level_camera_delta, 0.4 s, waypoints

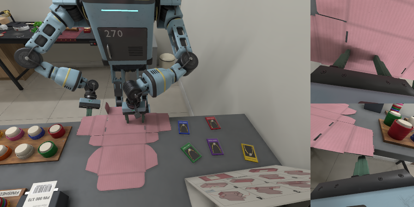R -361 639 514, 7 47 -88, -88 -38 -28, 0. L -88 599 483, 0 100 0, -100 0 -9, 70. Base. Camera 1374, 2 69 72, 100 -3 0

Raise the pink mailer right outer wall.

R514435495501500500500 L500508500500500500500 B500500500
